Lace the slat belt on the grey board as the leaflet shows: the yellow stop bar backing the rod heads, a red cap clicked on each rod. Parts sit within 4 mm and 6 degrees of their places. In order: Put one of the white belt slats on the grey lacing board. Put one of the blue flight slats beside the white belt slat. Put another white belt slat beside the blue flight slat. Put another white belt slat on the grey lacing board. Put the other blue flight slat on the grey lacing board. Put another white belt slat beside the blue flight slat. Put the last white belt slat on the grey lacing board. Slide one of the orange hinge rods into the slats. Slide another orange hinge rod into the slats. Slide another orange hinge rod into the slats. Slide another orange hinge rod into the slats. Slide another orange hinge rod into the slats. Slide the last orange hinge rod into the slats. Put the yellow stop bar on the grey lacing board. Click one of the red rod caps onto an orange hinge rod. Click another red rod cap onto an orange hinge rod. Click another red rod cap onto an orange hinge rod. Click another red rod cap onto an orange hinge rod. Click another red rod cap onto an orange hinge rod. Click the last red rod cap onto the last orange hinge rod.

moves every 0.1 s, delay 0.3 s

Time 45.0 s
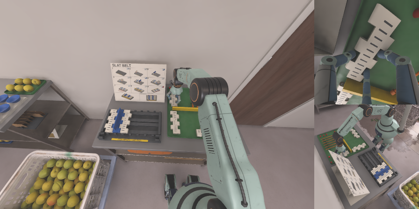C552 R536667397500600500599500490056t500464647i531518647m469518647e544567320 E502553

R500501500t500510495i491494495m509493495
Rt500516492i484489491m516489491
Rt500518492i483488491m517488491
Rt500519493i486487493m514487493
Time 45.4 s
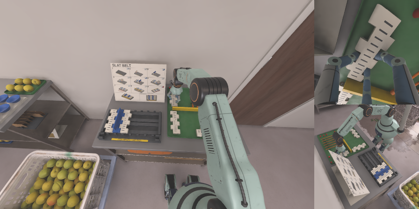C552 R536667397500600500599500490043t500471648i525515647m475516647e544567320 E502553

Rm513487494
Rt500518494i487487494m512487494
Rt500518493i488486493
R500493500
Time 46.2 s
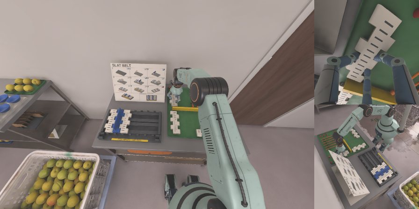C552 R536665397500600500599500490036t500472647i521514645m480514645e544565319 E502553

R494462467500499500500
R488478453
R479490448m510486493
R470498449499499501500
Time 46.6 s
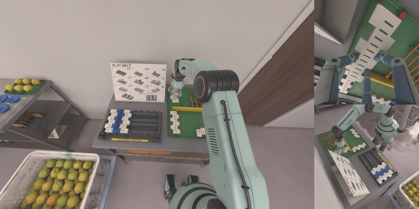C552 R535645390500600500600500491036t500471647i521514645m480514645e544548311 E502553

R461500454i490485494m509486494
R455500460
R450499464499499500500
R448499468
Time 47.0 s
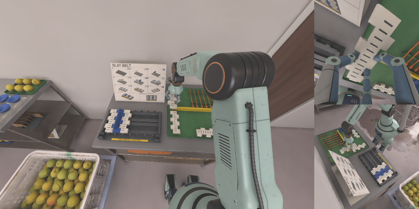C552 R525643370499600501600501492036t500471647i521513645m480513645e539532298 E502553

R446500472499499501500t500520492i491485494m508486495
R445500475
R445500476500499501500
R444500476
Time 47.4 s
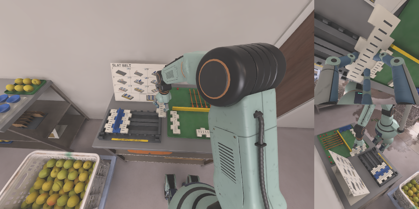C552 R503643355500600500600500493036t500470647i521513645m480513645e530528292 E502553

R444501476499499501500i492485494m507485495
R449510478499499501500
R459526483500499501500
R474534489
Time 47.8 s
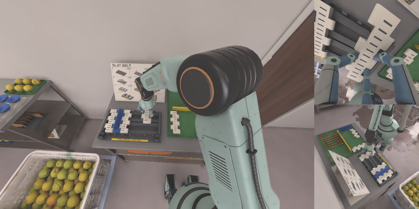C552 R479643345499600500600501494037t500470647i521513645m479513645e519530288 E502553

R489530495m506486495
R498522499
R501511500
R501504500500500501500
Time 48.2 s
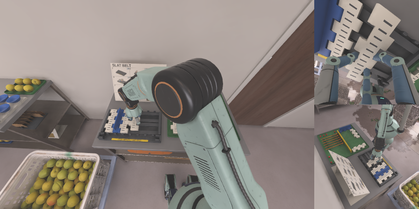C552 R464655338499600500600501495037t500470647i521512645m479512645e510537291 E502553

R500501500
hold
hold
R501503500
